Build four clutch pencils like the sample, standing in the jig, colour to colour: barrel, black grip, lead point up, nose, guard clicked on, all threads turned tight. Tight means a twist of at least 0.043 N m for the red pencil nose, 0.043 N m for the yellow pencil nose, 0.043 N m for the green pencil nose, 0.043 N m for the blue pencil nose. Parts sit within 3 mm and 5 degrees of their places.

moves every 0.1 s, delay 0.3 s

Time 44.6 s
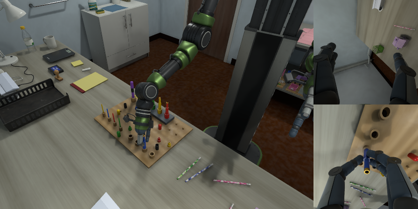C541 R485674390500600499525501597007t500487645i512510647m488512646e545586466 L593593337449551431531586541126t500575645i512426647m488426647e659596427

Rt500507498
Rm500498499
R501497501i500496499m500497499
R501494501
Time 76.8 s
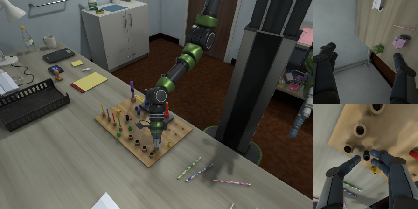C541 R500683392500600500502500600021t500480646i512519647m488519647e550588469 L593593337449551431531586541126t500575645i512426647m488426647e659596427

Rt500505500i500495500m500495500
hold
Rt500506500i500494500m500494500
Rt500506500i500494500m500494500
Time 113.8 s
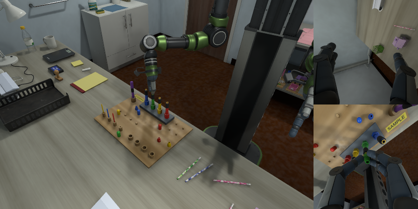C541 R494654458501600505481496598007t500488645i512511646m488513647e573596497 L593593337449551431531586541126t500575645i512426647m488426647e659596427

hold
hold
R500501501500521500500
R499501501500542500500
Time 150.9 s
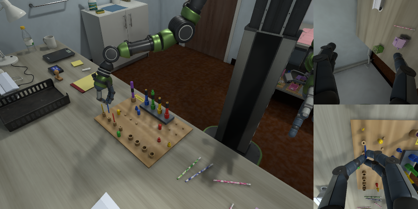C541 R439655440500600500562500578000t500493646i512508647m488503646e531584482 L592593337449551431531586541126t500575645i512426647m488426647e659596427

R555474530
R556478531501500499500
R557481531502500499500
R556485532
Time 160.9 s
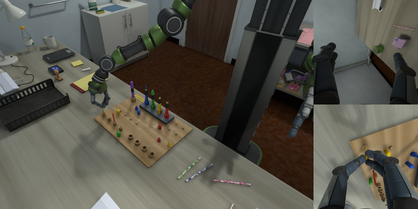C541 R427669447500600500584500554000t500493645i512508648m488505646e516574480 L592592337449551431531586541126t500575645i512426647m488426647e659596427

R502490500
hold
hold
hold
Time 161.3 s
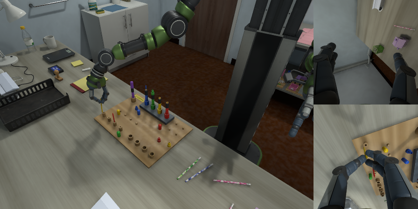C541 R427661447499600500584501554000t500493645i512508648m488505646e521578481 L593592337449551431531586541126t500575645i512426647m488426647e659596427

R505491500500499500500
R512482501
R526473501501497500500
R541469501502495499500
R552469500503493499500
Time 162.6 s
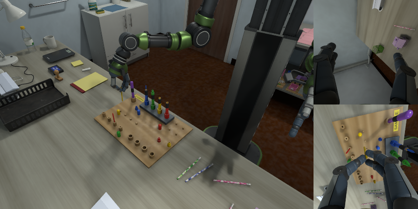C541 R459643448500600505575497566000t500493646i512508648m488505646e552593488 L593593337449551431531586541126t500575645i512426647m488426647e659596427

R564489501504492499500
R562492501503492499500
R558496501503492499500
R546501501502494499500
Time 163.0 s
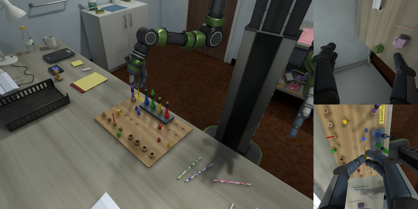C541 R480638448500600509568493573000t500493646i512508648m488505646e568596494 L593593337449551431531586541126t500575645i512426647m488426647e659596427

R533506501501496499500
R518506501
hold
hold
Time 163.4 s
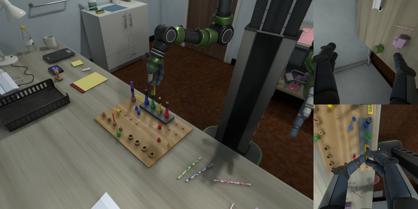C541 R500636449499599513562490578000t500493646i512508648m488505646e582595502 L593593337449551431531586541126t500575645i512426647m488426647e659596427

hold
hold
hold
hold
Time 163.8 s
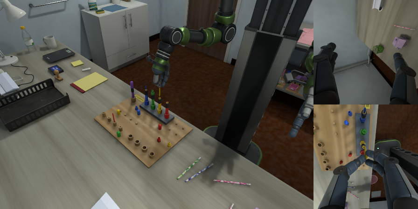C541 R504638449500599513560490579000t500493646i512508648m488505646e585595504 L593593337449551431531586541126t500575645i512426647m488426647e659596426

R501502501497499500500
R501504501494499500500
R502504501
hold
R501500501499500500500
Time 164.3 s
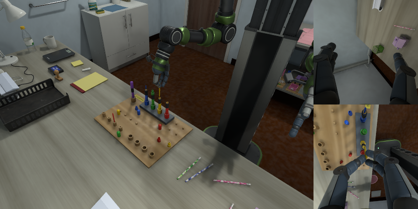C541 R504638449500599512560491580000t500493646i512508648m488505646e585595504 L593593337449551431531586541126t500575645i512426647m488426647e659596427

hold
hold
hold
hold
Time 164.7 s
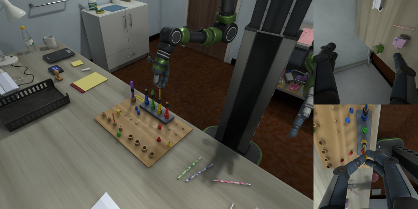C541 R505639449500600508560494580000t500493646i512508648m488505646e587595505 L593593337449551431531586541126t500575645i512426647m488426647e659596427

R501500500
R501501500
R501502500
R501502501
R501502501
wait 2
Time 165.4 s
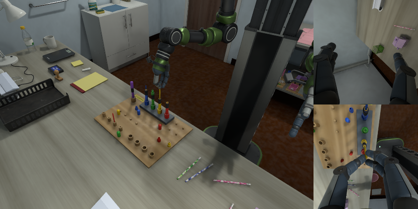C541 R505639449500600508560494580000t500493646i512508648m488505646e587595505 L593593337449551431531586541126t500575645i512426647m488426647e659596427

hold
R500502501
R500505501
R500511501
R501516500
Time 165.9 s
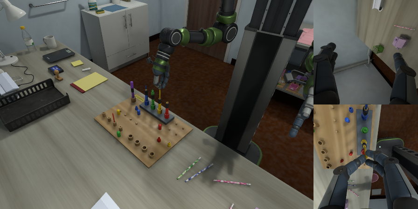C541 R505640449500600508560494580000t500493646i512508648m488505646e587594505 L593593337449551431531586541126t500575645i512426647m488426647e659596427

R501521501
R500523500499501500500
R500524501
R501522501
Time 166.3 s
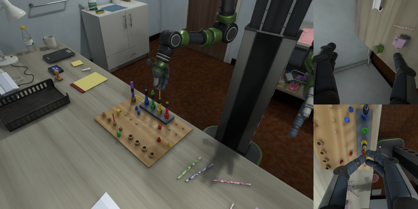C541 R505643449500600508560494580000t500493646i512508648m488505646e587594505 L593593337449551431531586541126t500575645i512426647m488426647e659596427

R501517501
R501511501
R501506501
hold
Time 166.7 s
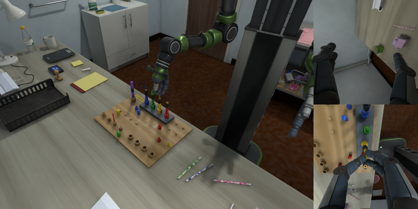C541 R504651449500600507560494579000t500493646i512508648m488505646e587594505 L593593337449551431531586541126t500575645i512426647m488426647e659596427

hold
hold
R500499500500499500500t500502499i500495498
Rt500501499i500498499
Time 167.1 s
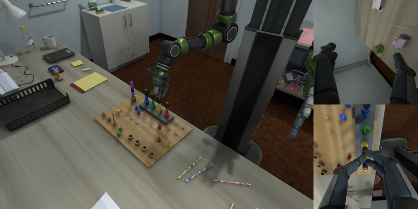C541 R505654449500600507560494580000t500493646i512508648m488505646e587594505 L593593337449551431531586541126t500575645i512426647m488426647e659596427

Rt500499500i500501500m500501500
Rt500498500i500502500m500503500
R501500501t500496500i500503500m500504500
Rt500495500i500504500m500505500
Rt500490500i500508499m500510501
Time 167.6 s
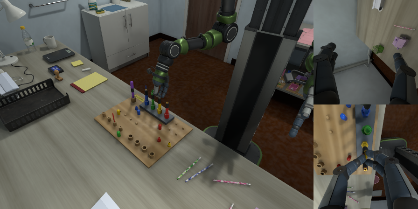C541 R504654449500600507560494580000t500493646i512509648m488505646e587594505 L593593337449551431531586541126t500575645i512426647m488426647e659596427

Rt500492500i500506499m500508501
Rt500495500
Rt500499499
R501493501t500498499i500503500m500503500
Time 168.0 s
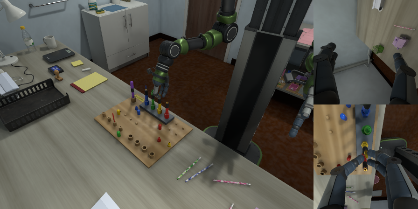C541 R505654449500600507560494580008t500487646i512513648m488511646e587594505 L593593337449551431531586541126t500575645i512426647m488426647e659596427

R501482501i500502500m500503500
R501475499t500498500
R501475495500499500500
R503485485499497500500
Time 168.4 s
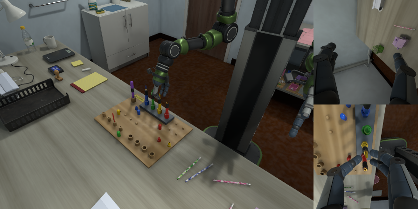C541 R505654449500600507560494580018t500482645i512517647m488516647e587594505 L593593337449551431531586541126t500575645i512426647m488426647e659596427

R506498469499494500500
R509512455498492500500
R511521444498490500500
R512527440497490500500
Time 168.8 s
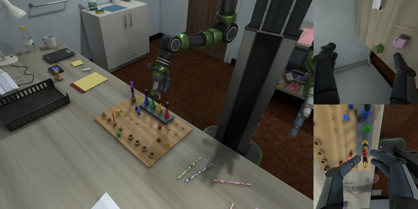C541 R505647447500600507559495581021t500480645i512519647m488519647e587595505 L593592337449551431531586541126t500575645i512426647m488426647e659596427

R512530439497489500500
R512532440496490499500
R512534441496490499500
R512538444497490499500
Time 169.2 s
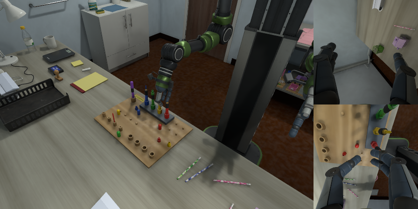C541 R508652430499600505550496587021t500480645i512519647m488519647e579595502 L593593337449551431531586541126t500575645i512426647m488426647e659596426

R511541448497491500500
R509541458497492500500
R506536472
R503526486
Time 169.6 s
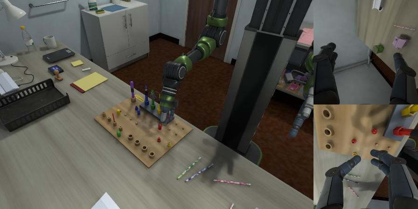C541 R512664409500600502539498592021t500480645i512519647m488519647e570596492 L593593337449551431531586541126t500575645i512426647m488426647e659596427

R502514495499499500500
hold
R500500500
hold
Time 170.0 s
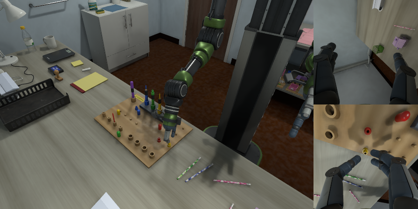C541 R514677397500600500533500594021t500480645i512519647m488519647e565594483 L593593337449551431531586541126t500575645i512426647m488426647e659596427

hold
R500509501
R500517501
R500522501
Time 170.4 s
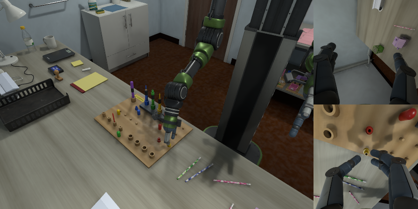C541 R514678397500600500532500595021t500480645i512519647m488519647e564594482 L593592337449551431531586541126t500575645i512426647m488426647e659596427

R500519501
R500514500
R501509500
hold
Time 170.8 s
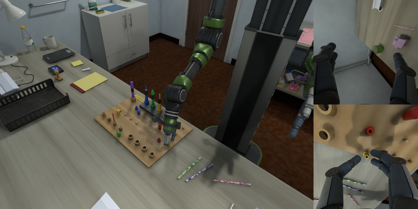C541 R514683397500600500532500595021t500480645i512519647m488519647e563594480 L593593337449551431531586541126t500575645i512426647m488426647e659596427

hold
hold
R500500501t500505500i500494500m500495500
hold
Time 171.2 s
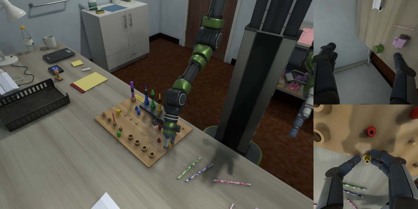C541 R514687397500600500532500595021t500480645i512519647m488519647e562593479 L593593337449551431531586541126t500575645i512426647m488426647e659596427

Rt500505500m500495500
Rt500505500i500494500m500495500
Rt500505500i500494500m500495500
Rt500501500i500494500m500495500
Rt500502499i500498499m500498499
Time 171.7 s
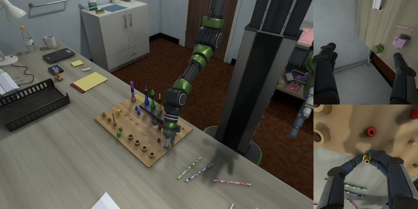C541 R514687397500600500532500595013t500485645i512514647m488515647e562593478 L593593337449551431531586541126t500575645i512426647m488426647e659596427

Rt500506498i500496498m500496498
Rt500508497i500496498
Rm500496498
R501499501t500507497i500494498m500495498
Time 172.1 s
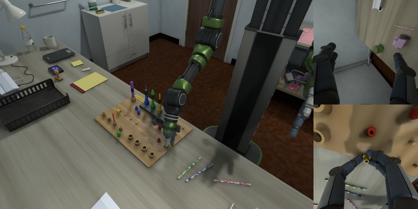C541 R514687397500600500532500595009t500486646i512511648m488512647e562593478 L593593337449551431531586541126t500575645i512426647m488426647e659596427

R501497501
R501494501
R500490501
R500487501
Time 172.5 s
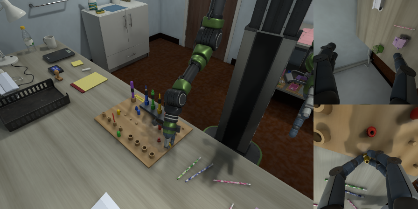C541 R514687397500600500532500595007t500487645i512511647m488512647e562593478 L593593337449551431531586541126t500575645i512426647m488426647e659596427

R500486501
R501488500
hold
hold
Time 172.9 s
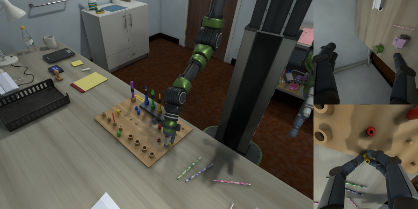C541 R514685397500600500532500595007t500488645i512511647m488512647e563594480 L593593337449551431531586541126t500575645i512426647m488426647e659596427

R500499501
hold
R500499501
hold
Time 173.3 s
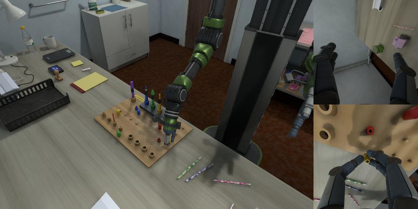C541 R514682397500600500532500595007t500488645i512511647m488512647e563594481 L593593337449551431531586541126t500575645i512426647m488426647e659596427

R500497501
R500489502
R500479504
R499465510500498500500
R497455518500497500500
R495450528501495500500
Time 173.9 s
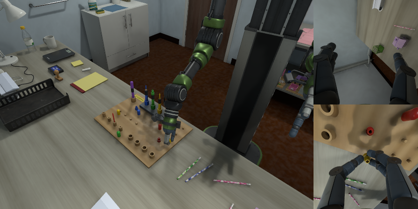C541 R514680397500600500532500595007t500488645i512511647m488512647e564594481 L593593337449551431531586541126t500575645i512426647m488426647e659596427

R493452537501494500500
R492456544502493499500
R491461549502492499500
R490466552502491499500
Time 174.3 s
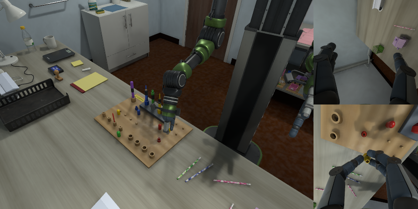C541 R513665403500600500529500596007t500488645i512511647m488512647e567595488 L593593337449551431531586541126t500575645i512426647m488426647e659596427

R490471555502490500500
R489476557502490500500
R490481559502490500500
R490487558502490500500
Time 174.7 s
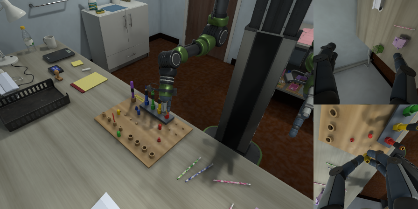C541 R509652420500600501519499598007t500488645i512511647m488512647e573596496 L593593337449551431531586541126t500575645i512426647m488426647e659596427

R490492555502491500500
R492500543502493500500
R494505530502495500500
R498507516
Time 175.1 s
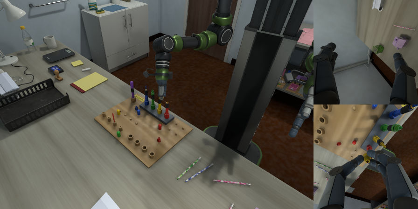C541 R506646439500600503507497600007t500488645i512511647m488512647e579596500 L593593337449551431531586541126t500575645i512426647m488426647e659596427

hold
hold
hold
hold
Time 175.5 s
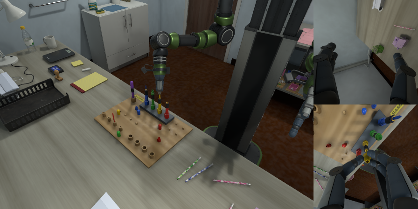C541 R503647449499600504502496600007t500488645i512511647m488512647e582595500 L593593337449551431531586541126t500575645i512426647m488426647e659596427

hold
R501501500
R501502500
R501504500
R501505500
R501506501
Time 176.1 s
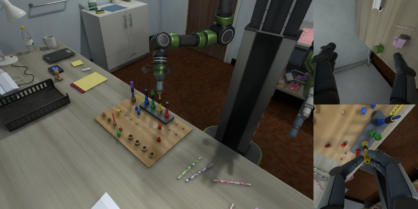C541 R503648449499600505502495600007t500488645i512511647m488512647e582595501 L593593337449551431531586541126t500575645i512426647m488426647e659596427

R500507501
R500507501
R500507501
R501506500t500505498i500493497m500494498
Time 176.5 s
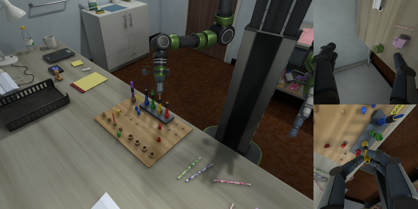C541 R504650449499600505502495600007t500488645i512511647m488512647e582595501 L593593337449551431531586541126t500575645i512426647m488426647e659596427

R501506501
R501506501
R501507501
R501506500
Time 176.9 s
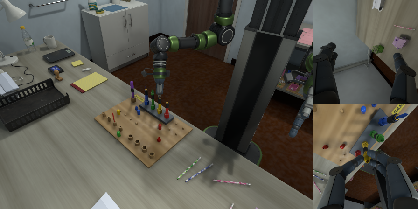C541 R503652449499600505502495600007t500487645i512511647m488512647e582595501 L593593337449551431531586541126t500575645i512426647m488426647e659596427

R501506500
R500506500
R500505501
R500503501
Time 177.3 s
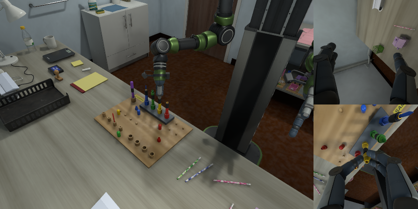C541 R503654449499600505502495600007t500487645i512511647m488511647e582595501 L593593337449551431531586541126t500575645i512426647m488426647e659596427

hold
hold
hold
hold
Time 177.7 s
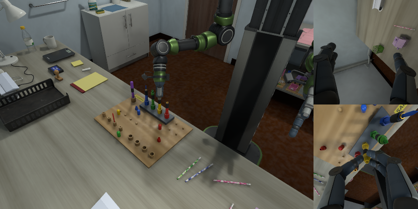C541 R503656449499600505502495600007t500487645i512510646m488511647e582595500 L593593337449551431531586541126t500575645i512426647m488426647e659596427

R501500501
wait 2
R500501501500523500500
R499501501500545500500
R499501501500562501500
R500500501500563501500
R500500500499548502500
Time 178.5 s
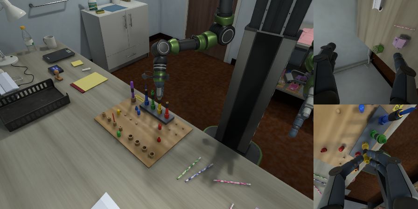C541 R503656449500600505514495599007t500487645i512510646m488511647e582595501 L593593337449551431531586541126t500575645i512426647m488426647e659596427

hold
R499500500499510501500
hold
hold
